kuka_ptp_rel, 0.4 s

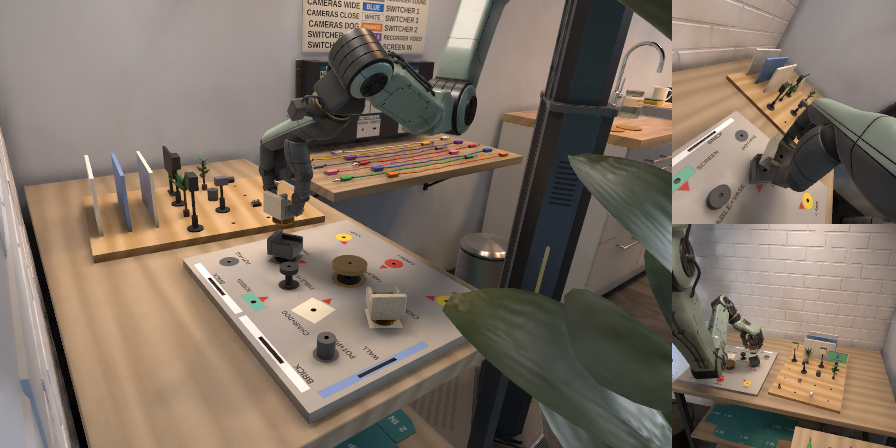R joints -74 22 89 -42 -112 85, 355 464 131, 4 1 -100, 89 -46 3, 26, tips 20 25 149, 20 86 150, 8 54 75, -13 51 67. Torso joints 763. Base. Camera 60 1111 397, 27 -88 -40, -95 -32 5

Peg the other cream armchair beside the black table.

PTP_REL {A1 -7.35, A2 7.89, A3 -13.42, A4 1.19, A5 0.05, A6 6.95}
GRIP(10.7)
